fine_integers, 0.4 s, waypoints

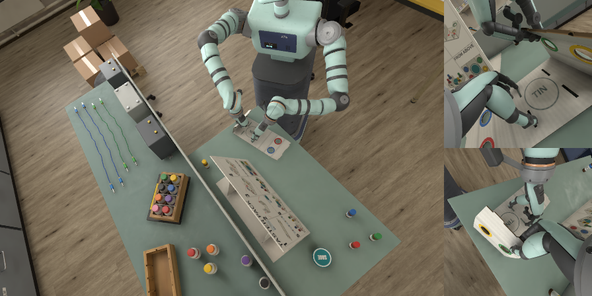R 557 -53 91, -15 -51 -85, 23 81 -53, 0, tips 13 36 104, 14 45 106, 5 38 53. L 556 40 14, -6 -20 -98, -96 29 0, 46, tips 14 1 104, 13 -80 105, 5 -36 62. Base. Camera 1099 309 1092, -34 -34 -88, -40 90 -19
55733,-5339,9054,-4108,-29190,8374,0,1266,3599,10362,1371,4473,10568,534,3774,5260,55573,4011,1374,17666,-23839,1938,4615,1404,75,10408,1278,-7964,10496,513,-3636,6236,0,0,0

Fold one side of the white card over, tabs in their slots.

55336,-6746,8968,-4009,-28168,10792,0,1874,6479,8671,2074,1353,8655,534,3777,5251,55529,4029,554,17731,-23757,1851,3081,1704,-825,10508,1191,-7379,10594,514,-3635,6291,5,-15,0
